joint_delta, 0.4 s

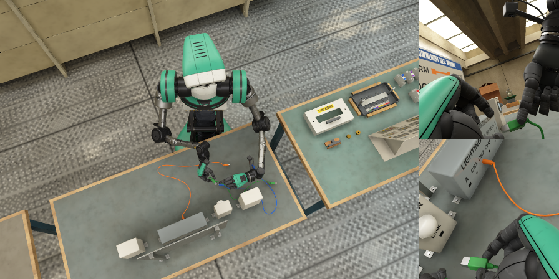R joints 55 13 -51 105 19 -98 133, 546 46 122, 37 64 -67, 52 -74 -43, 3, tips 15 34 124, 16 59 125, 6 45 63, -10 42 56, -22 41 51. L joints 34 29 -16 79 126 -62 -66, 563 108 135, 12 -87 -47, -37 40 -84, 12, tips 16 -28 125, 15 -67 126, 6 -43 74, -10 -40 66, -21 -39 59. Torso joints 258. Base. Camera 1018 48 1948, -37 -1 -93, 0 100 -1

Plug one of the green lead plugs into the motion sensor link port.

R527454375414327478578497t501510496i502489497m500500500r499501499l500500500 L501500500499500500500499t500499500i500501500m500500500r500500500l500500500 B500500500
